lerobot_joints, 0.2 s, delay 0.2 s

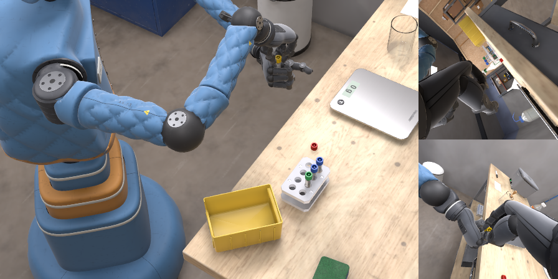R joints 104 41 -83 97 79 -68 30, 601 -150 146, 0 0 -100, 88 48 0, 6, tips 17 36 123, 24 57 124, 6 60 125, -14 43 56. L joints 81 5 -91 63 32 14 -47, 664 -179 80, 85 -53 0, 53 85 0, 8, tips 17 -14 123, 24 -34 74, 6 -43 51, -14 -43 54. Torso joints 306. Camera 314 -1375 1409, 5 62 -78, 98 -17 -7
{"right_j1.pos": 104.4, "right_j2.pos": 41.2, "right_j3.pos": -83.1, "right_j4.pos": 96.9, "right_j5.pos": 78.7, "right_j6.pos": -68.1, "right_j7.pos": 30.1, "right_grip.pos": 6, "right_thumb_x.pos": 16.7, "right_thumb_y.pos": 36.3, "right_thumb_z.pos": 123.1, "right_index_x.pos": 24.4, "right_index_y.pos": 56.5, "right_index_z.pos": 124.1, "right_middle_x.pos": 5.6, "right_middle_y.pos": 60.4, "right_middle_z.pos": 124.7, "right_ring_x.pos": -13.5, "right_ring_y.pos": 42.5, "right_ring_z.pos": 56.1, "left_j1.pos": 81.0, "left_j2.pos": 5.1, "left_j3.pos": -91.4, "left_j4.pos": 63.3, "left_j5.pos": 32.5, "left_j6.pos": 13.8, "left_j7.pos": -46.7, "left_grip.pos": 9, "left_thumb_x.pos": 16.9, "left_thumb_y.pos": -14.0, "left_thumb_z.pos": 123.1, "left_index_x.pos": 23.7, "left_index_y.pos": -34.4, "left_index_z.pos": 74.5, "left_middle_x.pos": 5.6, "left_middle_y.pos": -43.1, "left_middle_z.pos": 51.0, "left_ring_x.pos": -13.6, "left_ring_y.pos": -43.2, "left_ring_z.pos": 53.6, "t1.pos": 305.6}

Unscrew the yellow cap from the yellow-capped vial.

{"right_j1.pos": 104.3, "right_j2.pos": 41.3, "right_j3.pos": -83.1, "right_j4.pos": 97.0, "right_j5.pos": 78.6, "right_j6.pos": -68.0, "right_j7.pos": 30.1, "right_grip.pos": 0, "right_thumb_x.pos": 20.7, "right_thumb_y.pos": 64.4, "right_thumb_z.pos": 110.2, "right_index_x.pos": 23.4, "right_index_y.pos": 42.5, "right_index_z.pos": 118.2, "right_middle_x.pos": 5.6, "right_middle_y.pos": 42.4, "right_middle_z.pos": 114.8, "right_ring_x.pos": -13.4, "right_ring_y.pos": 42.4, "right_ring_z.pos": 56.3, "left_j1.pos": 81.2, "left_j2.pos": 5.2, "left_j3.pos": -91.6, "left_j4.pos": 63.5, "left_j5.pos": 32.6, "left_j6.pos": 13.6, "left_j7.pos": -46.5, "left_grip.pos": 12, "left_thumb_x.pos": 16.8, "left_thumb_y.pos": -13.5, "left_thumb_z.pos": 123.1, "left_index_x.pos": 24.0, "left_index_y.pos": -38.3, "left_index_z.pos": 67.4, "left_middle_x.pos": 5.6, "left_middle_y.pos": -44.9, "left_middle_z.pos": 50.3, "left_ring_x.pos": -13.7, "left_ring_y.pos": -44.7, "left_ring_z.pos": 52.5, "t1.pos": 305.6}
